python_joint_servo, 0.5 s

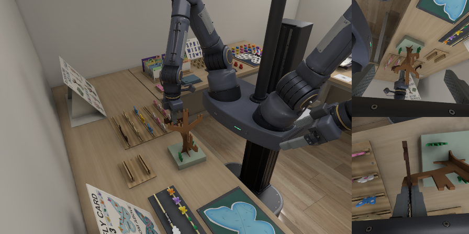R joints -22 32 -11 121 -25 34 47, 377 -134 135, 1 0 -100, 21 98 0, 3. L joints -8 -7 -52 112 18 80 -125, 283 328 313, 18 -66 -73, 97 26 0, 110. Torso joints 578. Base. Camera 816 547 731, -45 -68 -58, -82 57 -4
right.servo_j([-0.390, 0.566, -0.188, 2.104, -0.444, 0.601, 0.819])
right.gripper.move(0.003)
left.servo_j([-0.136, -0.114, -0.904, 1.962, 0.317, 1.394, -2.178])
left.gripper.move(0.110)
torso.move(0.578)
base.move(0.000, 0.000, 0.000)

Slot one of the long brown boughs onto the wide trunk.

right.servo_j([-0.390, 0.571, -0.188, 2.103, -0.444, 0.599, 0.819])
right.gripper.move(0.018)
